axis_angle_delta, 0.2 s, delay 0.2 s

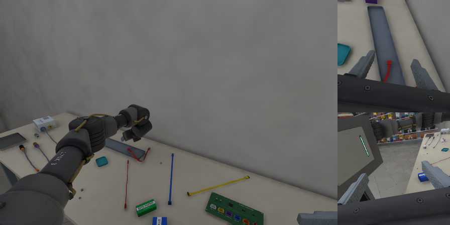R 373 -82 306, -47 88 -10, 88 47 2, 110. L 659 674 121, 25 75 -62, 95 -31 0, 75. Base. Camera 127 51 598, 77 51 -38, 55 -83 0

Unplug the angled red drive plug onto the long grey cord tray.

right position: 0.0 0.0 0.0
left position: -0.7 -2.2 3.5; rotation: -0.55 0.84 0.00 0.5; gripper: 11.0
base: 0.0 0.0 0.0
